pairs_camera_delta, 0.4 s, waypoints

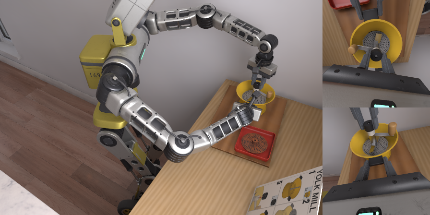R 386 -2 1175, 42 -18 89, 89 29 -36, 40. L 431 -104 1204, 6 70 71, -65 -51 56, 31. Base. Camera 955, -6 -70 -71

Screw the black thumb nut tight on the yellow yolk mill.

R: position x=+0 y=+0 z=+0 rotation rx=+0.0 ry=+0.1 rz=+0.0 grip=-10 | L: rotation rx=+3.2 ry=+39.1 rz=+39.4 grip=-30 | base forward=+0 left=+0 turn_left=+0.0
